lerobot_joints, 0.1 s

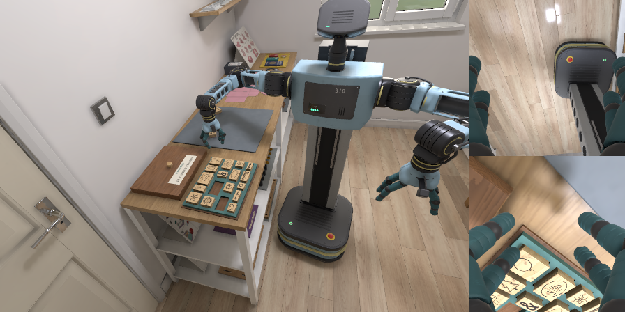R joints 105 125 -105 125 -98 92 40, 252 -498 78, 1 1 -100, -78 63 0, 55, tips 19 -36 131, 19 35 131, -19 35 131, -19 -35 131. L joints 99 68 -87 112 97 -99 135, 431 286 181, 0 0 -100, 0 -100 0, 112, tips 19 66 131, 19 -66 131, -19 -66 131, -19 66 131. Torso joints 663. Base. Camera 1023 110 777, -65 -42 -64, -45 88 -12
{"right_j1.pos": 104.8, "right_j2.pos": 124.6, "right_j3.pos": -105.3, "right_j4.pos": 124.9, "right_j5.pos": -98.2, "right_j6.pos": 91.7, "right_j7.pos": 40.2, "right_grip.pos": 49, "right_thumb_x.pos": 18.7, "right_thumb_y.pos": -35.6, "right_thumb_z.pos": 130.8, "right_index_x.pos": 18.6, "right_index_y.pos": 35.4, "right_index_z.pos": 131.2, "right_middle_x.pos": -18.6, "right_middle_y.pos": 35.2, "right_middle_z.pos": 131.0, "right_ring_x.pos": -18.6, "right_ring_y.pos": -35.2, "right_ring_z.pos": 130.8, "left_j1.pos": 98.7, "left_j2.pos": 67.8, "left_j3.pos": -87.3, "left_j4.pos": 112.2, "left_j5.pos": 97.3, "left_j6.pos": -98.7, "left_j7.pos": 135.1, "left_grip.pos": 100, "left_thumb_x.pos": 18.6, "left_thumb_y.pos": 66.1, "left_thumb_z.pos": 131.0, "left_index_x.pos": 18.6, "left_index_y.pos": -66.1, "left_index_z.pos": 131.0, "left_middle_x.pos": -18.6, "left_middle_y.pos": -66.1, "left_middle_z.pos": 131.0, "left_ring_x.pos": -18.6, "left_ring_y.pos": 66.1, "left_ring_z.pos": 131.0, "t1.pos": 663.2, "forward.pos": 0.0, "left.pos": 0.0, "turn_left.pos": 0.0}

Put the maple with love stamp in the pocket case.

{"right_j1.pos": 103.9, "right_j2.pos": 134.6, "right_j3.pos": -101.9, "right_j4.pos": 120.6, "right_j5.pos": -99.2, "right_j6.pos": 93.3, "right_j7.pos": 37.9, "right_grip.pos": 49, "right_thumb_x.pos": 18.7, "right_thumb_y.pos": -36.2, "right_thumb_z.pos": 130.8, "right_index_x.pos": 18.6, "right_index_y.pos": 35.7, "right_index_z.pos": 131.2, "right_middle_x.pos": -18.6, "right_middle_y.pos": 35.5, "right_middle_z.pos": 131.0, "right_ring_x.pos": -18.6, "right_ring_y.pos": -35.5, "right_ring_z.pos": 130.8, "left_j1.pos": 98.6, "left_j2.pos": 67.8, "left_j3.pos": -87.3, "left_j4.pos": 112.3, "left_j5.pos": 97.2, "left_j6.pos": -98.6, "left_j7.pos": 135.1, "left_grip.pos": 100, "left_thumb_x.pos": 18.6, "left_thumb_y.pos": 66.1, "left_thumb_z.pos": 131.0, "left_index_x.pos": 18.6, "left_index_y.pos": -66.1, "left_index_z.pos": 131.0, "left_middle_x.pos": -18.6, "left_middle_y.pos": -66.1, "left_middle_z.pos": 131.0, "left_ring_x.pos": -18.6, "left_ring_y.pos": 66.1, "left_ring_z.pos": 131.0, "t1.pos": 663.6, "forward.pos": -0.1, "left.pos": -0.1, "turn_left.pos": 0.0}
